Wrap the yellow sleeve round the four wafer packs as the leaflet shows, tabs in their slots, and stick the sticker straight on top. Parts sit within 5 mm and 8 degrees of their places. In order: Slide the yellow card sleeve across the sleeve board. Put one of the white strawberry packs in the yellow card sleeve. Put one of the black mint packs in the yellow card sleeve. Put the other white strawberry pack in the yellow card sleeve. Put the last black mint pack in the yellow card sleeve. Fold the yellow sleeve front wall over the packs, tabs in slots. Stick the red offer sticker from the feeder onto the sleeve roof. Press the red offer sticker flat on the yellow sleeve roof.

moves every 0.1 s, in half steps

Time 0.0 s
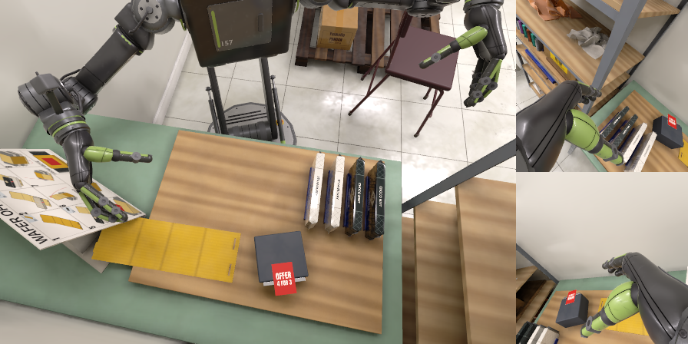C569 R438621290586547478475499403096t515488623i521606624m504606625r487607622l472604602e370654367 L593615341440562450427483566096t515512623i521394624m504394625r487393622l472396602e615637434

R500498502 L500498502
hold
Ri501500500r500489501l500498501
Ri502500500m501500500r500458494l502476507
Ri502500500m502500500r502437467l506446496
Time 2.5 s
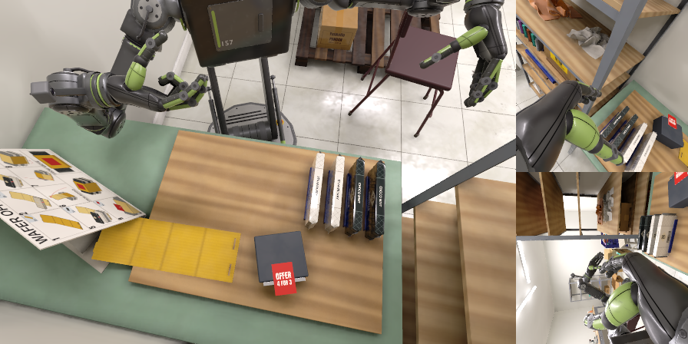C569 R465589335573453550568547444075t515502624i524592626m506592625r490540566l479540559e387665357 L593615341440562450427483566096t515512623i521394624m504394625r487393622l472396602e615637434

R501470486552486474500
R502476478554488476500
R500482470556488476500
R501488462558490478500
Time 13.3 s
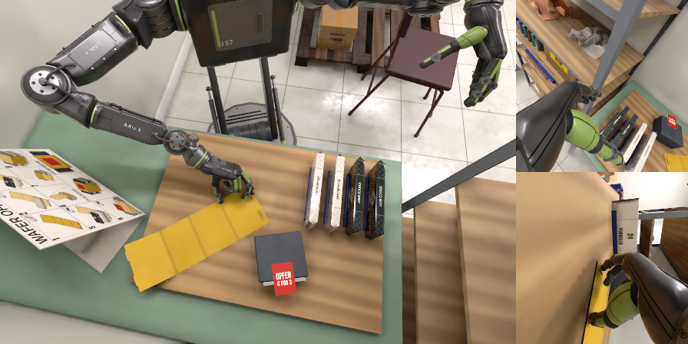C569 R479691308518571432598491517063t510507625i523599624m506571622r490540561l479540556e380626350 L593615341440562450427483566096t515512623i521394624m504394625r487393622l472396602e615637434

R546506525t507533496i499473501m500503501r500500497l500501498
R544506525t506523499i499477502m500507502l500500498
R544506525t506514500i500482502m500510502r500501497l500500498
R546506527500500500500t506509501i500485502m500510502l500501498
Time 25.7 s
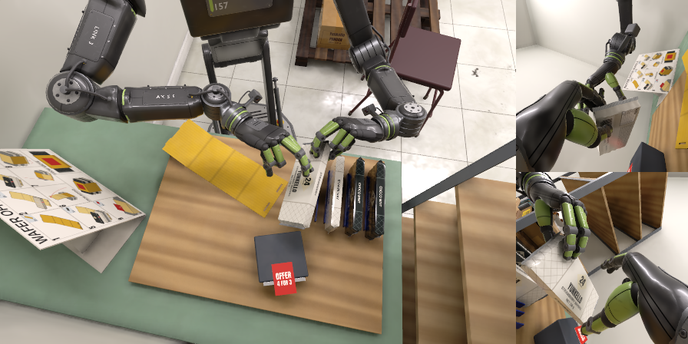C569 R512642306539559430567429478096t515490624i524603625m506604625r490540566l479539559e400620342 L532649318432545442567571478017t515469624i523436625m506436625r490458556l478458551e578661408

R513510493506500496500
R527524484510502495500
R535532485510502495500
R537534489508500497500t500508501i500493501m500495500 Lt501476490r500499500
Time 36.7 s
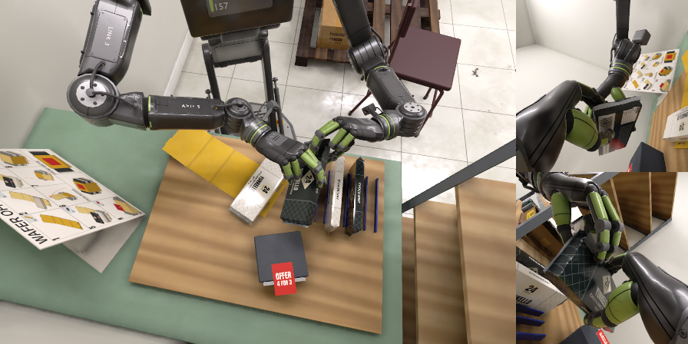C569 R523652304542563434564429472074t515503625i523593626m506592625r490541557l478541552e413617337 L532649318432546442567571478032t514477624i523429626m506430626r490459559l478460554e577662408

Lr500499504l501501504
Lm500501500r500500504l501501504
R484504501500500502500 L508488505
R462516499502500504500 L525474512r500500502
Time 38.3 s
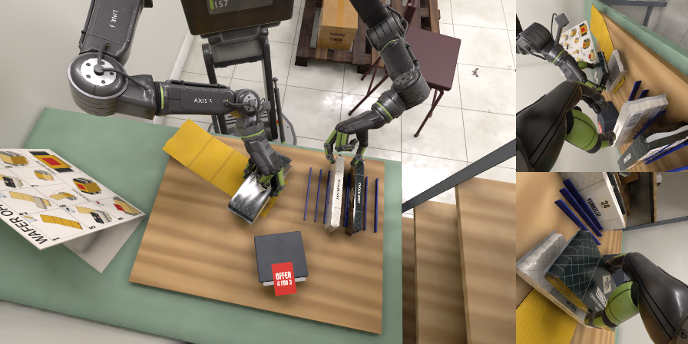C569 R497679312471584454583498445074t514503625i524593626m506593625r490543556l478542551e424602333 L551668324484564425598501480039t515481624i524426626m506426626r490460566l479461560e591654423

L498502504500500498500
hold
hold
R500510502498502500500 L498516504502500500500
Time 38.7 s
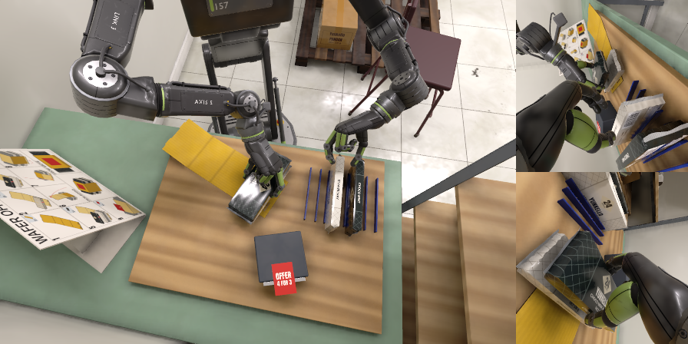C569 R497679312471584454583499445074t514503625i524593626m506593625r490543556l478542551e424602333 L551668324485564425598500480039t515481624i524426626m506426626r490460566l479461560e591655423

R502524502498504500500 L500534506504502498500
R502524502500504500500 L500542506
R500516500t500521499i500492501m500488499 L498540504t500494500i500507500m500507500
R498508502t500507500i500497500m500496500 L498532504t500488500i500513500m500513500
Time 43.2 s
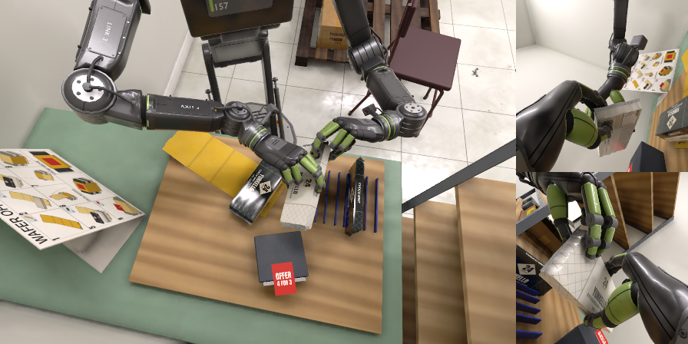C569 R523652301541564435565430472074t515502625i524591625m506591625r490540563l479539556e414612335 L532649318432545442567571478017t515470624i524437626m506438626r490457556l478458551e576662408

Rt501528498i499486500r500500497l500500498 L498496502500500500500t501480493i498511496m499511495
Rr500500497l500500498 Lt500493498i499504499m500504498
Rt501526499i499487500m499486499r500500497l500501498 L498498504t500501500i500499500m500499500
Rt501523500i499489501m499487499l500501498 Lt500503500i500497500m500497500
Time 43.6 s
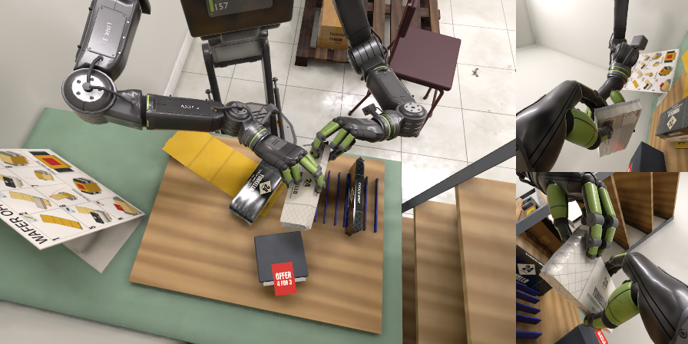C569 R523652301541564435565430472074t515501625i524591625m506591625r490540559l479540554e414612335 L532649318432546442567571478019t515472624i524437626m506437626r490457556l478458551e576662408

Rt501521500i499490500m500488499r500501498l500501498 Lt500504500i500495500m500495500
Rt501520500i500491500m500489499l500501498 Lt500506500i500492499m500493499r500502503l501502502
Rt501521500 Li500495500m500495500r500503504l501503504
Rr499501499l500501499 Lt500501500r500500505l500501504
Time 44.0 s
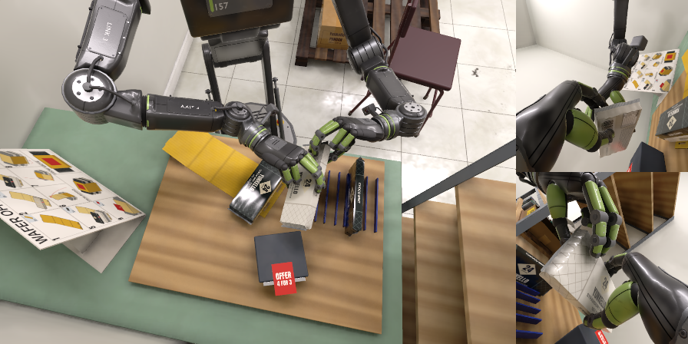C569 R523652301541564435565430472074t515501625i524591625m506590625r490541557l478541551e414612335 L532649318432545442567571478032t515477624i524429625m506430625r490459559l479460553e576662408

Rt500520500 Li499501500r500501503l500501503
Lr500500502
R494498502t500518500i499492500m500490499r500502499 L502494502r500500502l500500502
R474508502502500502500m500491499 L517480509r500500502l500500502
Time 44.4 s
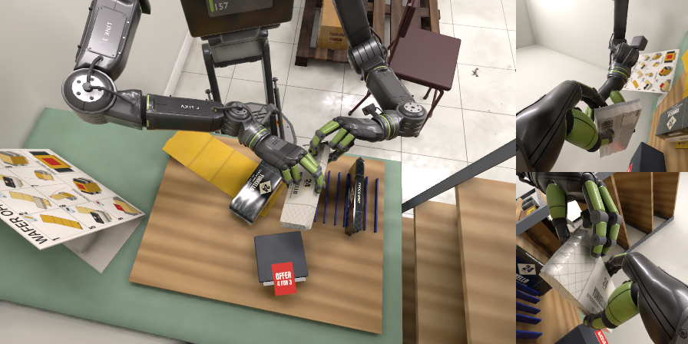C569 R522652301541564435565430472075t515501625i524591625m506590625r490542556l478542551e414613335 L533648318432545442567571478031t515477624i523430625m506430626r490459562l478461556e576662408

R454520503503502508500t500517501i499493501 L535468515500500498500t500504500i500496500m500496499r500500502
R447524512508508525500t500516501e478468500 L551470518497498490500r500500502l501500502
R450524522515514541500t500515501i500494501m500492500e505436490 L559484516493496479500m500497500r500500502
R456522529518516551500t500520500i500492500m500490499e527422486 L559516510490494465500
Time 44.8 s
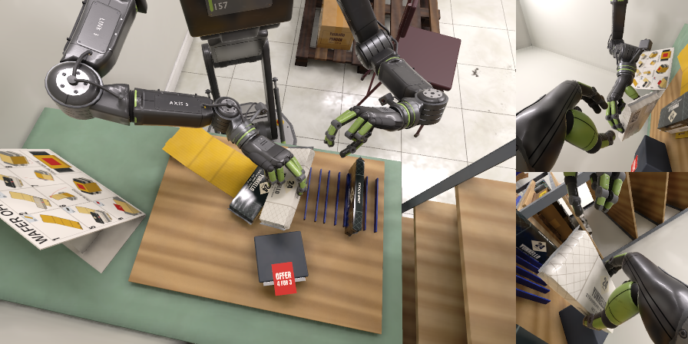C569 R512658303525573437575444464075t515500625i524591626m506590625r490543556l478542551e410606335 L543644321437549440573565477038t515480624i523426625m506426625r490459565l479461559e583658410

R458524531520516556500t501529499i499488500m500486499e541420487 L554548504487492453500l500500501e522488504
R456524531522516556500t501531498i499487500m499485498e551426492 L550564500486492447500e532482522
R458524529520516552500t501529498e555436494 L546564499484492447500
R464530525517514543500t501527499i499488500m499486498e550464496 L544562499486492447500
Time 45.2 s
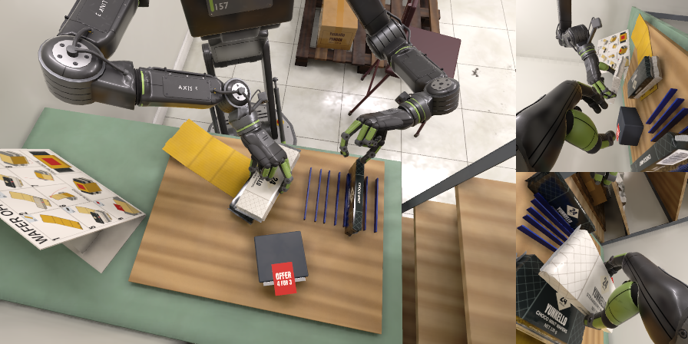C569 R501665310487584448584482449074t515501625i524591626m506590625r490543556l478542551e420591334 L556657321462562431592531477039t515480624i523426625m506426625r490459566l479461560e590654416

R475532518512510533500t500524499i499489500m500487498e544488497 L538558499487492453500
R485536511507506519500t500522500i500490500m500488499e532508498 L528546500489494463500
R494534506t500521500m500489499 L518528501492496475500
R496520504t500520500i500491500 L508512503497498488500
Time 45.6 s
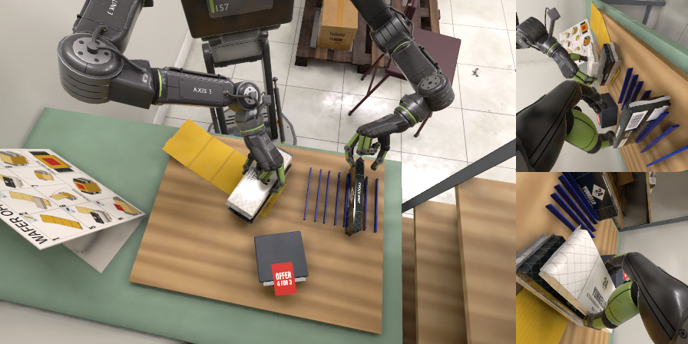C569 R497673312471584454583499445074t515501625i524591626m506590625r490543556l478542551e426592333 L564668321483564425598502480039t515480624i523426625m506426625r490459566l479461560e593654420

R498504502500500500500t500519500i499492500m500490499
Rt500518500
Rm500491499
R500498502t500516501i500493501 L498500502
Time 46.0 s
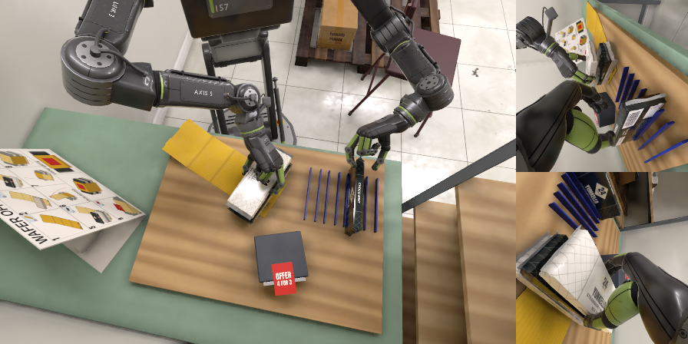C569 R497674312471584454583499445075t515501625i523591625m506590625r490543556l478542551e426593333 L564668321485564425598500480039t515480624i523426625m506426625r490459566l479461560e593653420

R500508500500502504500m500492500 L496516500502498498500
R502518498502504506500t500515501i500494501 L496534500504498498500
R500518498t500520500i499491500m500490499 L496544500
R500514500t500518500i499491500 L496542500t500495500i500506500m500506500
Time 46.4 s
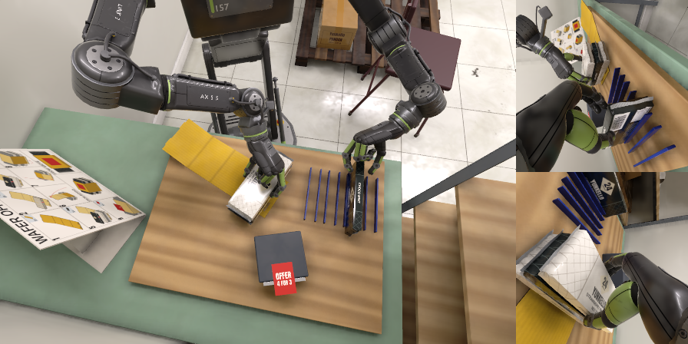C569 R498677311467583455582502443075t515501625i524591626m507591625r490543556l478542551e429595333 L564676320486566426598500481039t515480624i523426625m506426625r490459566l479461560e592655421

R498508502t500506500i500497500m500497500 L496534502t500489500i500512500m500512500
Rt500499500i500501500m500501500 L498524502t500489500i500512500m500512500
Rt500497500i500504500m500504500 L498512502t500490501i500506500m500506500
Rt500495500i500505500m500505500 L498502502t500502500m500501499
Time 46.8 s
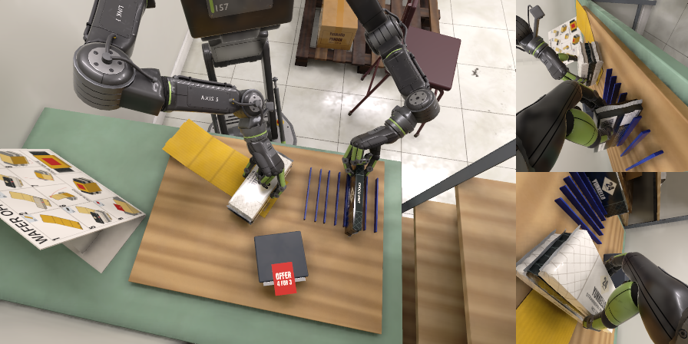C569 R498678312467583455582501443080t515498624i524594626m507593625r490543556l478542551e429596333 L564681321486566426598500481020t515472625i524437626m506436626r490459566l479461560e590657421

Rt500492499i500509500m500511500r500498504l500498504 Lt501491497i499505498m500505497r500500499l500500499
R498494500t500495500m500508500r500499504l500499503 Lt503480492i499510496m499510495r500500497l500500497
R496472502t500497500r500498507l501498506 Lt504473490i498513495m499513495l501500497
R490446501498500496500t500499500i500501500m500502500r500500504l501500503e480462505 L498494502m499512495r500500497
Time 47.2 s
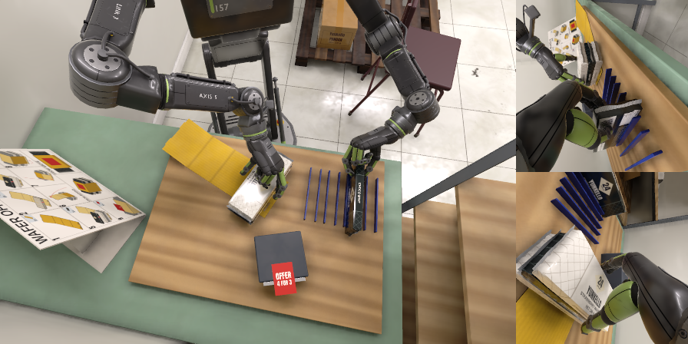C569 R497674311468583455582501443096t515491624i524602626m507602625r490541562l478540556e429594333 L564681320486566426598500481017t515470624i523438625m506438625r490459563l479461557e590657421

R462430497491500483500i500501500r500500503l500500503e437460509 L498480502t503474490i498514495m500513495r500500497l501499498
R430424495486500471500r500500502l500500502 L498460502l501500498
R410422493481498463500r500500502 L494436502500500500500r500500497l500500498
R402426491481496459500 L488426501502502504500l500500498
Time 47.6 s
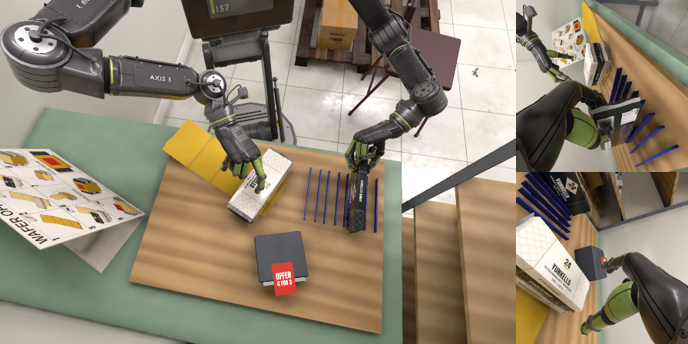C569 R483658309488583445580476446096t515491624i524603625m507603626r490541565l478540558e406588337 L564672320485566427598501481017t515470624i524438625m507438625r490459560l479460554e592655420

R403430485484494451500r500499501l500500501e327518586 L466426500506504525500r500499497l500500498
R413434480486490445500r500499501 L440432498511506545500
R447448478490484445500 L424442495514508557500l500499498
R488462477492482447500 L420450494514510559500r499499498
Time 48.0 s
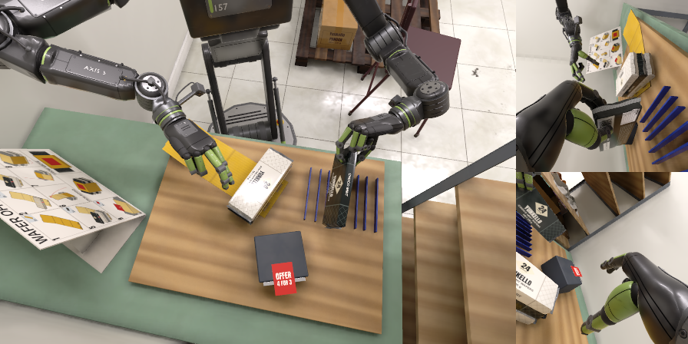C569 R470644304525575439568441456096t515491624i524603625m507603626r490540566l478540559e372595357 L549658319459563434591536478017t515470624i524438625m507438625r491459557l479460552e589656414

R545480483491484463500 L422454494514510559500
R593492493491486479500e556528444 L426458495514508557500
R618496501491490491500 L444468496511506545500r500499499l500499499
R620498507490494499500 L464478499506504531500
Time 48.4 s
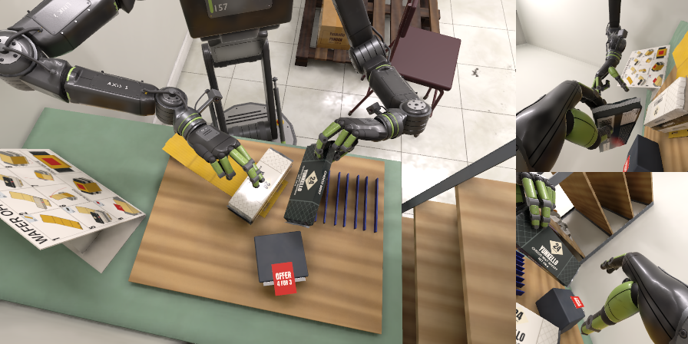C569 R487642303541567438562430465096t515491624i524603625m507603626r490540566l478540559e380602350 L535650318436550441572566478017t515470624i524438625m507438625r490458556l478459551e578662408

R616498510490496503500e605508431 L482488503501502516500
R606498510490498503500e604506443 L494494506
R582496508492498501500e581510464
R554498506494498502500e552508480
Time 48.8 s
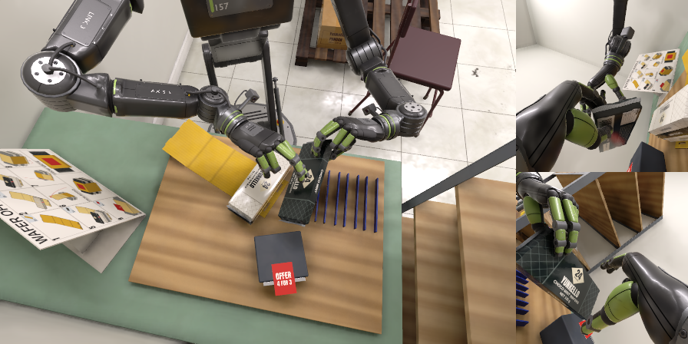C569 R511642304541564435565429471096t515491624i524603625m507603626r490540566l478540559e401604338 L533648318432545442567571478017t515470624i524438625m507438625r490457555l478458550e576663408

R524498504e527502490
Lt504474490
hold
hold
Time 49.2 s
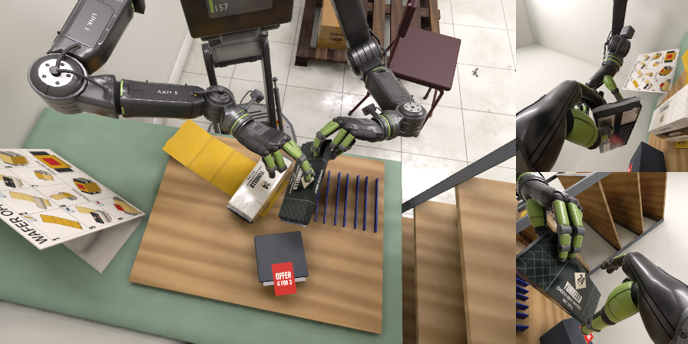C569 R513642305541563434565429472096t515491624i524603625m507603626r490540566l478540559e405604337 L532649318432545442567571478017t516470624i524438625m507438625r490457555l478458550e576663408

hold
hold
R514512501500502498500
R528524502500504498500
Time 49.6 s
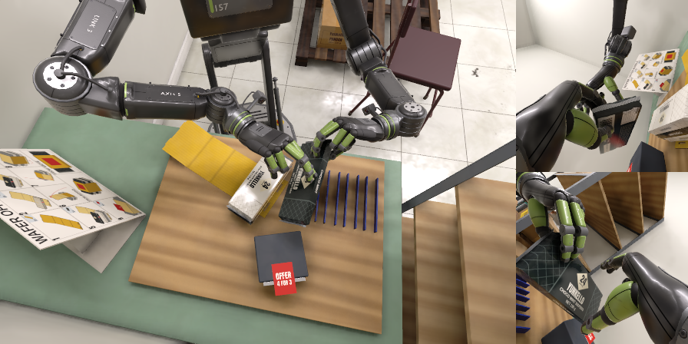C569 R515644305541563434564429471096t515491624i524603625m507603626r490540566l478540559e406606336 L532649318432546442567571478017t516470624i524438625m507438625r490457555l478458550e576663408

R536532501
R534530498500502500500t500507500i500495500m500495499e541526493
R526524498t500512500i500489500m500489499e534516494
R518518499t500508500i500490500m500489500 L498496502
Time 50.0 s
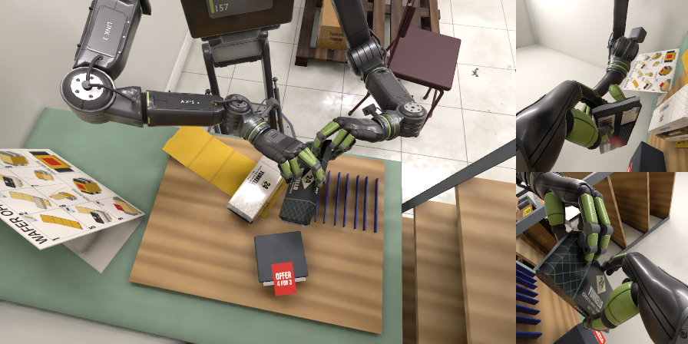C569 R522650304540563433564429470084t515498624i524596626m507598625r490540566l478540559e415611335 L533649318432546442567571478017t516470624i524438625m507438625r490457555l478458550e576663408

R508508501t500507501i500497500m500496501
Rt500519501i499493501m500492501r500500498l501500498
R498498502t501530499i499487501m499488499r500500497
Rt502529498i499485501m499485499l501501497
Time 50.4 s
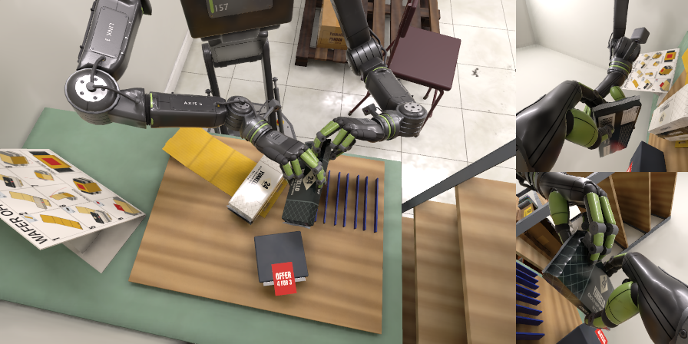C569 R523651304540563433564429470074t514503625i523592626m506593625r490540563l479540557e416612335 L532649318433546442567571478017t517470624i524437625m507438625r490457555l478458550e576663408

Ri499485500m499485498r500500497
Rt503529497r500500497l500500498
Rl500500498 Lt501474490i498514495m498513494
Rr500500497l500500498
Rt502526498i500488500m500488499l500501498 Lt500480494i498511497m499510496
Rt502523499i500490500m500490499r500501497l500501498 Lt500493498i499504499m500503498
Rt501519500i500492501m500492500l500501498 Lt500501500i500499500m501499500
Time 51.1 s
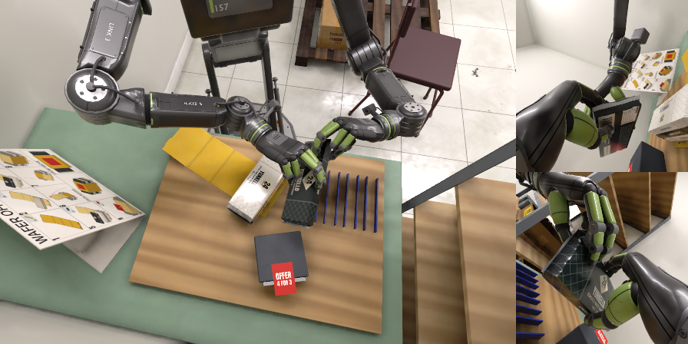C569 R523652304540563433564429470074t515503624i524592625m506593625r490541558l478541553e416612335 L532649318433546442567571478019t517471624i524437626m507438626r490457555l478458550e576663408

Rt501516500i500493501m500493500l500501498 L498498504t500503500i500497500m501497500
Rt501513501i500494501m500495500r500501499 Lt500505500i500495500m501495500
Rt501515501m500494500 Lt499505500i500494500m500493500r500501504l500501503
Rt501518500i499492500m500492499r499501499 Li500496500m499495500
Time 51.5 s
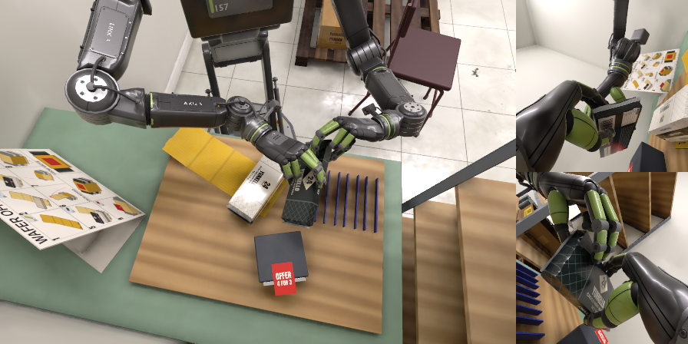C569 R523652304540563433564429470075t515502625i524593626m506593625r490542557l478542551e416612335 L532649318432545442567571478030t516476624i524431626m507431626r490458557l478459552e576663408

Rt501525499i499488501m500488499r499502499 Lt499501501r500502507l501502506
Rt501529498i499486501m500487499 Lr500501503l500501503
Rt501530498 Lt499499500r500500502
R494498502t501530497i499485500m499486499 L502494502r500500502l500500502
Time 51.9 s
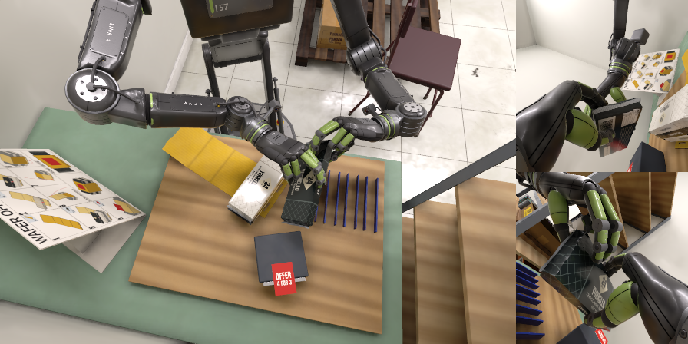C569 R523652304540563433564429470074t515503625i524592626m507592625r490543556l478542551e416612335 L532649318432545442567571478032t516477625i524430626m507430626r490459562l478460556e576663408

R476508502500500502500 L518480507
R454518503503502508500 L535464515r500500502
R447518508510508525500e476466500 L547448519r500500502l501500502
R449512516515512541500t501527498i500487500m500488499e499430492 L553438522
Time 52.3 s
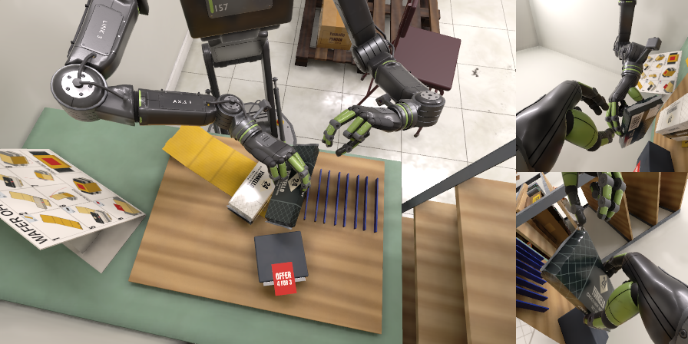C569 R513656304529571435571439465074t515503625i523592626m506592625r490543556l478542551e411610336 L541640321433545442567571478031t515476624i524430626m507430626r490459565l479461559e580661408

R452510523520512552500t501524499i500489500m500489499e521410489 L557430520e520484497
R456510525522514554500t500521499i500490500m500491499e533410492 L557426520r500501501e541466493
R456508525522514554500t500519500i499491501m500492500e544418495 L543438515e542462497
R458510523520514554500t500516500i499492501m500493500e548428499 L529456510
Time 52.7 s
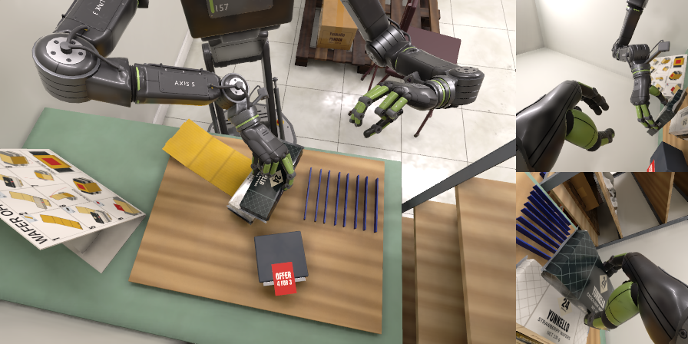C569 R504659309496583445583472452074t515503625i524592625m507593625r490543556l478542551e417592334 L551628324433545442567571478031t515476624i524430626m507430626r490460566l479460559e588654408

R464516519517512545500t500515500i499493501e546454499 L512476507
R471526514514510533500t500517500i500491501m500492500e538480499
R483532507507506519500t500520499i500490500m500490499e530498498
R494532504t500521499i499489500e514516495
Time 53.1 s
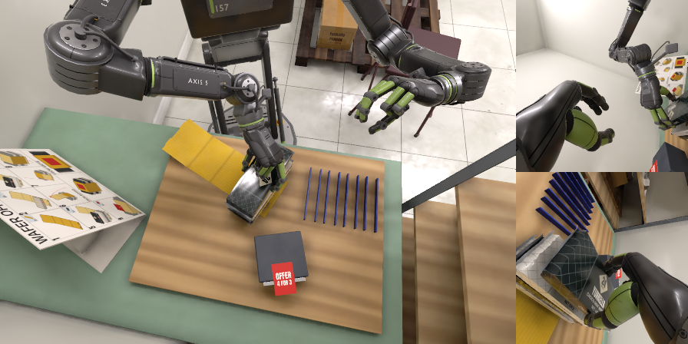C569 R497666312471584454583499445075t515503624i524592626m507593625r490543556l478542551e425586334 L553625325432545442567571478031t515476624i524430626m507430626r490460566l479460559e589653408

R498520504t500523499i499488500m499489499e506516496
R498504502500500500500t500521499i499490500m499490499e504502500
Rt500518500i500491501m500491500e500502500
Rt500516500i500492501m500492500
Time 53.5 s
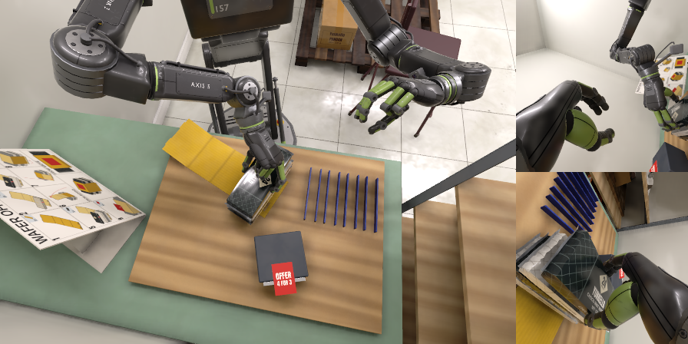C569 R497668312470584454583499445075t515503624i524592626m507593625r490543556l478542551e426588334 L553625325432545442567571478031t515476624i524430626m507430626r490460566l479460559e589653408

Rt500514501i500493501m500494500
Rt500515500m499493499
Rt501518500i499491500m499491499
Rt501525499i499487500m499488499
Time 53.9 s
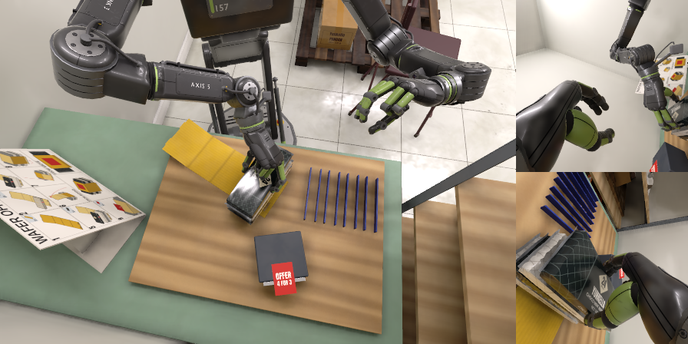C569 R497668312470584454583499445075t515502625i524592626m506593625r490543556l478542551e426588334 L553625325432545442567571478031t515476624i524430626m507430626r490460566l479460559e589653408

Rt501527498m500487499 L496496502
Rt501525498m500488499
Rt501523499i499489500m500489499
Rt500521499i499490500m500490499
Rt500517500i499492501m500492500
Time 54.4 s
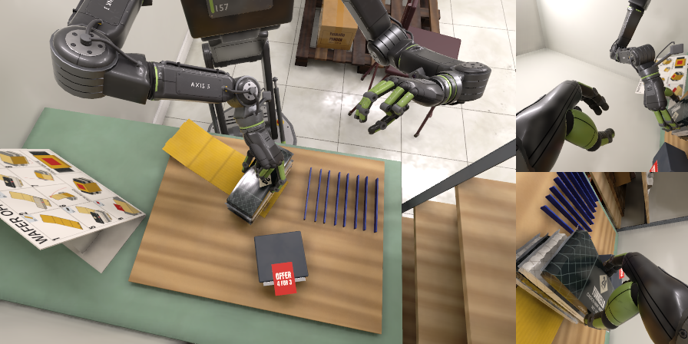C569 R497668312470584454583499445074t515503624i524592625m507592625r490543556l478542551e426588334 L553625325432545442567571478031t515476624i524430626m507430626r490460566l479460559e589653408

R498502502498500500500t500513500i500494501m500494500
R500510504496502500500t500511501i500494501m500495500
R500514504494504502500t500512500i500493500m500494499
R500514504t500516500i499492500m500492499
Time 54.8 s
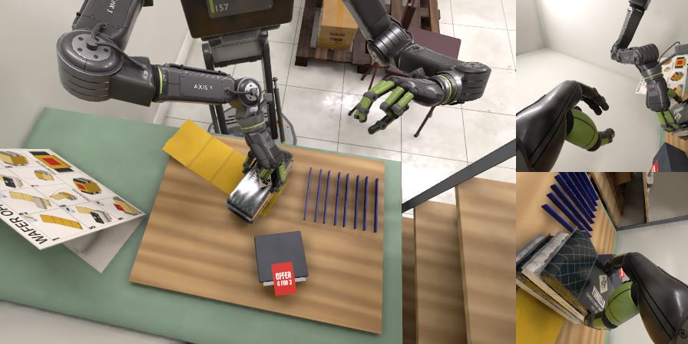C569 R497670312469582452582498443075t515502625i524592626m507593625r490543556l478542551e427590333 L553625325432545442567571478031t515476624i524430626m507430626r490460566l479460559e589653408

R500510502t500508500i500496500m500496500
R498504502t500501500i500501500m500500501
Rt500498500i500503500m500503500
Rt500496500i500505500m500504500
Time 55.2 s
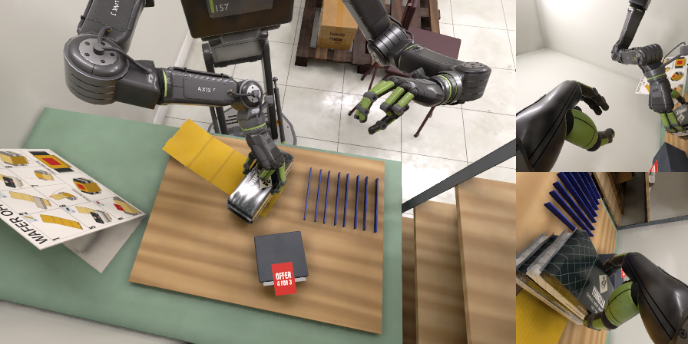C569 R497672312469582452582498443078t515501624i524594625m507594625r490543556l478542551e428592333 L553625325432545442567571478031t515476624i524430626m507430626r490460566l479460559e589653408

Rt500491500i500509500m500509500r500499502l500499501
Rt500491500i500507500r500500504l501498505
Rt500495500m499504500r500499504l500499503
Rr501497504l501498505
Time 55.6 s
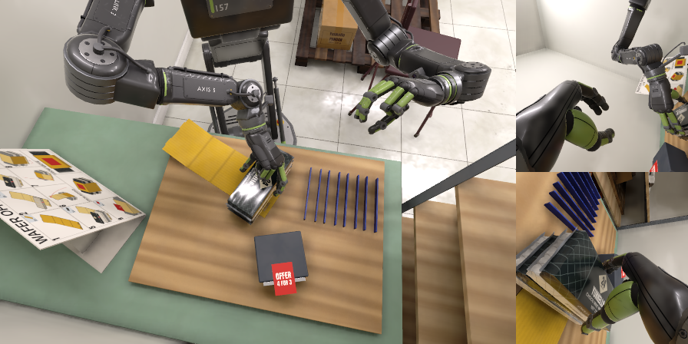C569 R497672312469582452582498443096t515491624i524603625m507602625r490543560l478540554e428592333 L553625325432545442567571478031t515476624i524430626m507430626r490460566l479460559e589653408

Rr500498504l501499504
Rr500499505
Rl500500502
hold
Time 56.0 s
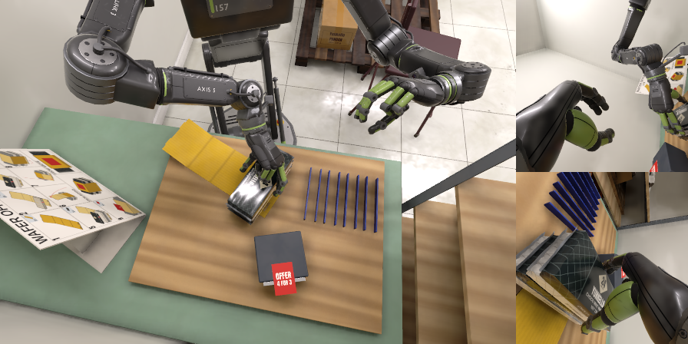C569 R497672312469582452582498443096t515491624i524603625m506602625r490540565l479539558e428592333 L553625325432545442567571478031t515476624i524430626m507430626r490460566l479460559e589653408

R498488502r500500501l500500501
R498468502
R498458502
R498460502e492470503
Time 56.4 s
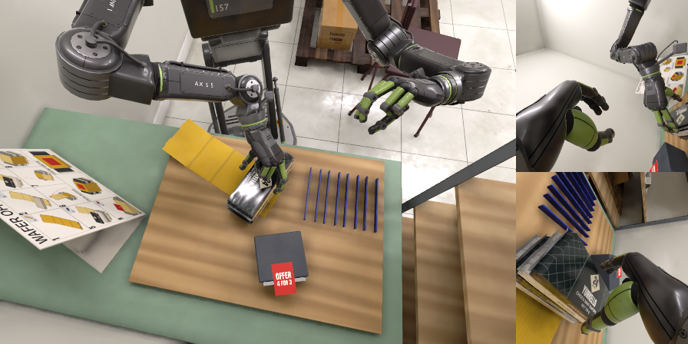C569 R497666312469582452582498443096t515491624i524603625m506602625r490540566l478539559e427588334 L553625325432545442567571478031t515476624i524430626m507430626r490460566l479460559e589653408

R498472500e498474504
R498486500
R498496502
hold
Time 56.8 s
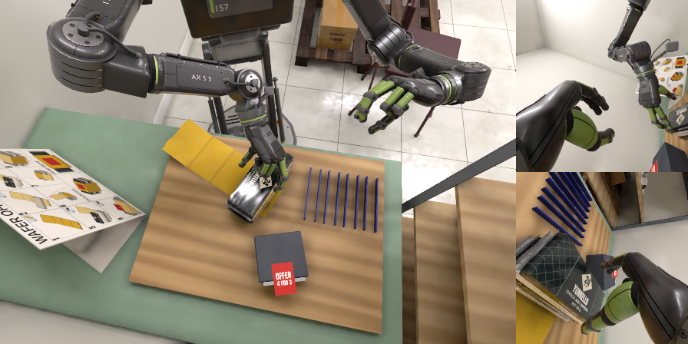C569 R497663312469582452582498443096t515491624i524603625m506602625r490540566l478539559e427585334 L553625325432545442567571478031t515476624i524430626m507430626r490460566l479460559e589653408

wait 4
R496500502
hold
hold
hold
